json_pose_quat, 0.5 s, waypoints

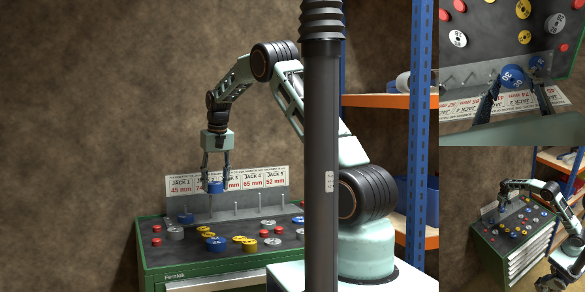R 648 138 138, 19 3 -98, -12 99 0, 57. Base. Camera -647 432 440, 96 -23 -13, -24 -97 -3
{"arm": {"position": [0.648, 0.138, 0.138], "rotation": [0.096, -0.061, 0.993, 0.008], "gripper": 0.057}, "base": [0.000, 0.000, 0.000]}

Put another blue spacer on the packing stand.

{"arm": {"position": [0.677, 0.148, 0.135], "rotation": [0.104, -0.058, 0.993, 0.011], "gripper": 0.046}}
